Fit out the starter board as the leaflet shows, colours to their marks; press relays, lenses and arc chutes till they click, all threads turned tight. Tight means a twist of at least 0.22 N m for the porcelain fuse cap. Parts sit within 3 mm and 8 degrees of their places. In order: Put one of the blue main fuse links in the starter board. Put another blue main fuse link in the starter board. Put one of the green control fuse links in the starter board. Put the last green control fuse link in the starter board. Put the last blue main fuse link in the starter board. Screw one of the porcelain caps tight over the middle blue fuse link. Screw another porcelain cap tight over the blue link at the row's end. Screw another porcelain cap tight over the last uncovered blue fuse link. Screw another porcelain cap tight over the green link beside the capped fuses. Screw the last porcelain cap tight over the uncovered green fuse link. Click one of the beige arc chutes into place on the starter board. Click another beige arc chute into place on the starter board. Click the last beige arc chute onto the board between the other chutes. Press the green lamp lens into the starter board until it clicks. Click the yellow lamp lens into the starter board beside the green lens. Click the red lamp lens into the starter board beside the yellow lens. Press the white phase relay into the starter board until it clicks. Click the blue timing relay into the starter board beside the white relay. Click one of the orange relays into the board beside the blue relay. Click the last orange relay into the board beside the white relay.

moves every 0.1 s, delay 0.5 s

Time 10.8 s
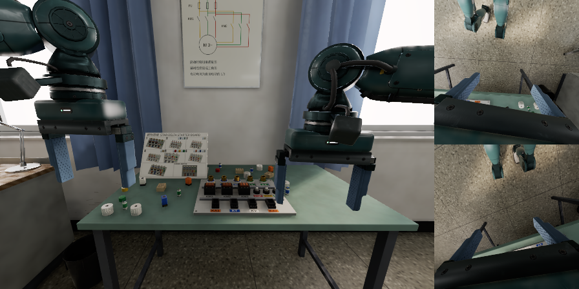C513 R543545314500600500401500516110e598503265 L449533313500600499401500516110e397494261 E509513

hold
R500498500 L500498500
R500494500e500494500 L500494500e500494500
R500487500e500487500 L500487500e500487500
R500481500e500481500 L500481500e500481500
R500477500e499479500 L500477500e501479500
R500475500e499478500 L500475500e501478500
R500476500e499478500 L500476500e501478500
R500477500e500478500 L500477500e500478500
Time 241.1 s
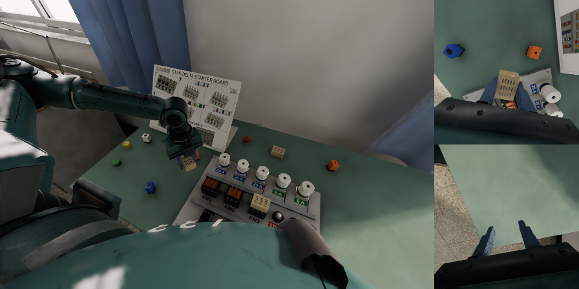C547 R630600243500600500542500591050e619546168 L476618331500600500582500558037e405538322 E525547

L506510496500495500500
L501506499
hold
hold
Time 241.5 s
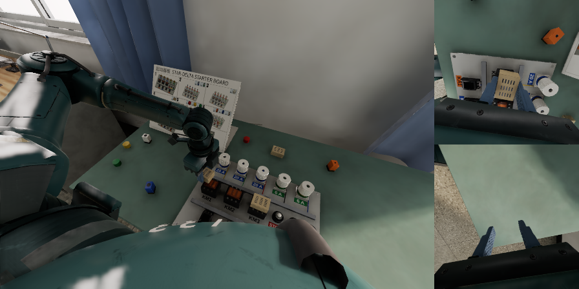C547 R630601243500600500542500591050e619546168 L491619320500600500551500586037e419540330 E525547

hold
hold
hold
hold
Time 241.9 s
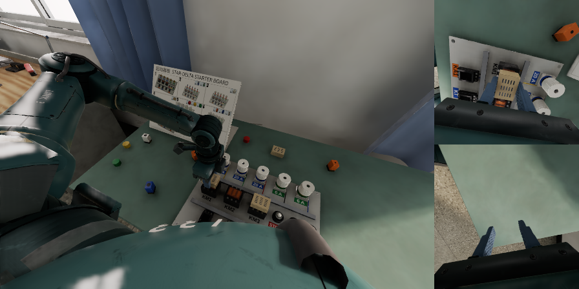C547 R630600243500600500542500591050e619546168 L494621318500600500543500590037e424540332 E525547

L500505501
L500511501
L500512501
L501509501
L500506500
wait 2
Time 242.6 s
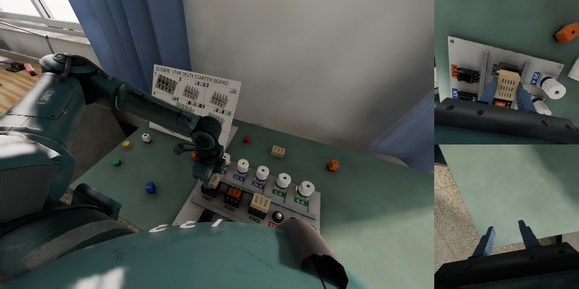C547 R630600243500600500542500591050e619546168 L494623318500600500543500590037e424541332 E525547

L500505500
L500508500
L500510500
L500512501
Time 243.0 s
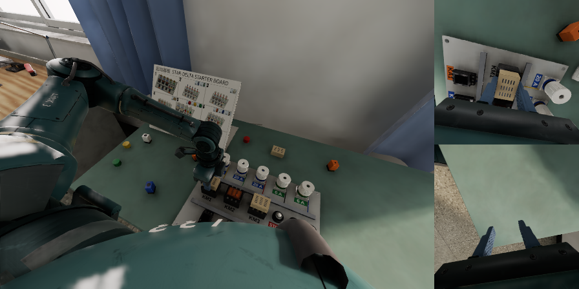C547 R630600243500600500542500591050e619546168 L494626318500600500543500590037e425543332 E525547

L500512501
hold
hold
L500506501
L500501501
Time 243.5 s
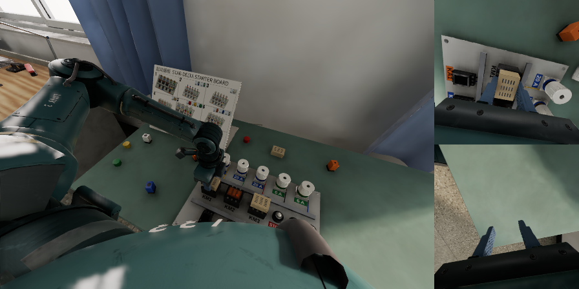C547 R630600243500600500542500591050e619547169 L494627319500600501543500590037e426543333 E525547

L500499501
L500498501
hold
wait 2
L500499501499500499513
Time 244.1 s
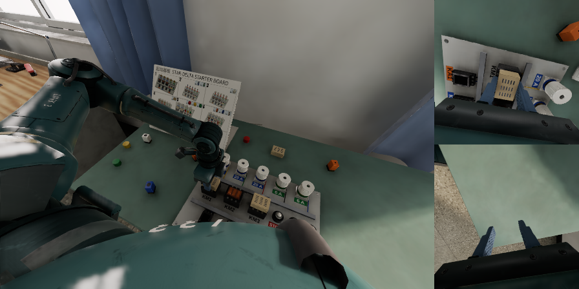C547 R630600243500600500542500591050e619546168 L494626318500600501543500590037e425543332 E525547

hold
L500500500
hold
hold
hold
